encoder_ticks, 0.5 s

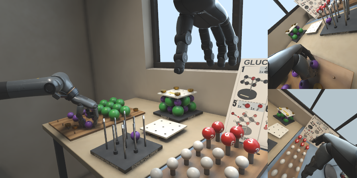R joints -5 135 -15 134 65 -21 72, 502 -340 292, 0 0 -100, 100 0 0, 96, tips 17 -13 122, 29 106 123, 6 107 125, -18 107 121. L joints -7 37 -28 117 23 -54 9, 466 181 29, 0 -1 -100, -88 48 0, 14, tips 16 -23 123, 25 -62 125, 6 -44 70, -13 -41 63. Torso joints 735. Base. Camera 174 -570 329, 57 80 -20, 80 -59 -8
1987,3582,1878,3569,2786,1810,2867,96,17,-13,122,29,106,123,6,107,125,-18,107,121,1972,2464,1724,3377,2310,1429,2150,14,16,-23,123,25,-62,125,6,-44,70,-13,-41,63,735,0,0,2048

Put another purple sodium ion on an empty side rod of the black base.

1983,3581,1881,3567,2787,1810,2865,96,17,-13,122,29,106,124,6,107,125,-18,107,121,2040,2436,1695,3472,2277,1281,2225,0,19,-39,120,24,-47,120,6,-44,66,-13,-41,58,735,0,0,2048
